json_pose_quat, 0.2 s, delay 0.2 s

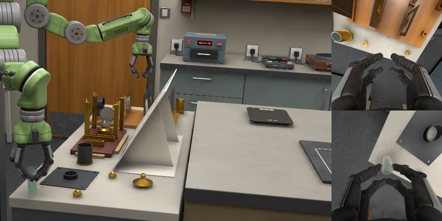R 351 -608 62, 0 0 -100, 86 50 0, 20, tips 19 -17 146, 18 19 146, -18 5 143, -18 -6 143. L 485 371 171, 0 0 -100, -95 -30 0, 17, tips 18 16 147, 18 -16 147, -18 -16 147, -18 15 146. Base. Camera 777 -1696 543, -8 97 -25, 99 10 6
{"right": {"position": [0.351, -0.608, 0.062], "rotation": [0.000, -0.498, -0.867, 0.000], "gripper": 0.020, "thumb": [0.019, -0.017, 0.146], "index": [0.018, 0.019, 0.146], "middle": [-0.018, 0.005, 0.143], "ring": [-0.018, -0.006, 0.143]}, "left": {"position": [0.485, 0.371, 0.171], "rotation": [0.001, -0.805, 0.593, 0.002], "gripper": 0.017, "thumb": [0.018, 0.016, 0.147], "index": [0.018, -0.016, 0.147], "middle": [-0.018, -0.016, 0.147], "ring": [-0.018, 0.015, 0.146]}, "base": [0.000, 0.000, 0.000]}

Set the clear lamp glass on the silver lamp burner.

{"right": {"position": [0.351, -0.608, 0.068], "gripper": 0.004, "thumb": [0.019, 0.003, 0.138], "index": [0.018, -0.008, 0.134], "middle": [-0.018, -0.012, 0.134], "ring": [-0.018, 0.011, 0.134]}, "left": {"thumb": [0.018, 0.017, 0.146], "index": [0.018, -0.017, 0.147], "ring": [-0.018, 0.016, 0.146]}}
